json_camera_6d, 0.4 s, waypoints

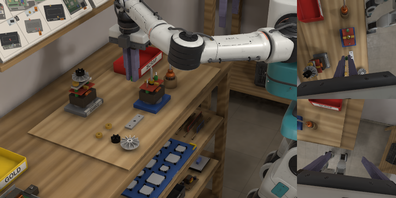R 303 -309 1863, 3 84 54, 46 -49 74, 128. L -52 -73 1607, 4 84 54, 87 24 -44, 12. Base. Camera 955, -3 -84 -54
{"right": {"position": [0.303, -0.309, 1.863], "rotation": [-0.885, -0.230, 0.404, 0.464, -0.487, 0.740], "gripper": 0.128}, "left": {"position": [-0.052, -0.073, 1.607], "rotation": [0.500, -0.480, 0.721, 0.865, 0.242, -0.439], "gripper": 0.012}, "base": [0.000, 0.000, 0.000]}

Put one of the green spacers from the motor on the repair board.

{"right": {"position": [0.302, -0.309, 1.863], "rotation": [-0.885, -0.230, 0.404, 0.464, -0.487, 0.740], "gripper": 0.128}, "left": {"position": [-0.098, 0.000, 1.611], "rotation": [0.495, -0.479, 0.725, 0.869, 0.292, -0.400], "gripper": 0.008}, "base": [0.000, 0.000, 0.000]}
